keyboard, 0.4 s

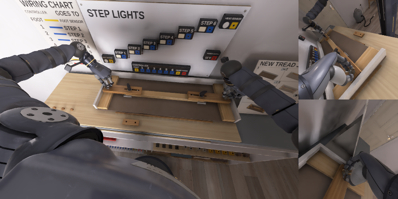R 445 504 366, 0 100 0, 100 0 -9, 16, tips 14 28 124, 23 58 125, 7 61 125, -10 43 56, -22 42 51. L -257 504 443, 0 100 0, -92 0 40, 15, tips 15 -30 124, 24 -60 127, 6 -60 125, -10 -43 56, -22 -42 51. Base. Head 26 56. Camera 1469, 0 83 56, 100 0 0

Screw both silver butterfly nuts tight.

R> q40 z27 thumb 1 -8 0 index 0 15 0 middle 0 12 0 ring 0 -3 8 little 0 -1 5 L> f1 q41 z30 thumb 0 10 0 index -1 -15 -1 middle 0 -15 1 ring 0 3 9 little -1 1 5
